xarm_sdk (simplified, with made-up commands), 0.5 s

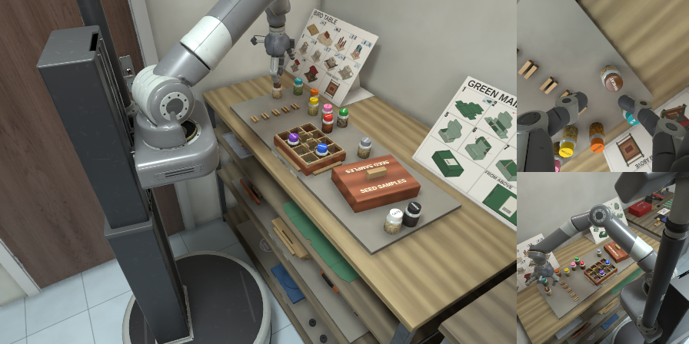R 505 489 982, 5 8 -100, 54 84 9, 43, tips 0 -34 176, 30 125 157, 0 32 178, -30 125 156. Base. Camera 81 -791 1633, 19 73 -65, 96 -27 -3
arm.set_servo_cartesian([505.3, 488.6, 981.5, 174.6, 0.2, 147.5])
arm.set_gripper_position(237)
arm.move_thumb(0.0, -33.8, 175.5)
arm.move_index(30.3, 124.6, 156.9)
arm.move_middle(0.0, 32.0, 177.8)
arm.move_ring(-30.3, 125.0, 156.4)
base.move(0.0, 0.0, 0.0)

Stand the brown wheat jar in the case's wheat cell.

arm.set_servo_cartesian([509.9, 517.8, 975.4, 173.9, 0.3, 147.5])
arm.set_gripper_position(238)
arm.move_thumb(0.0, -34.2, 175.4)
arm.move_index(30.3, 124.7, 156.8)
arm.move_middle(0.0, 31.4, 177.7)
arm.move_ring(-30.3, 124.7, 156.5)
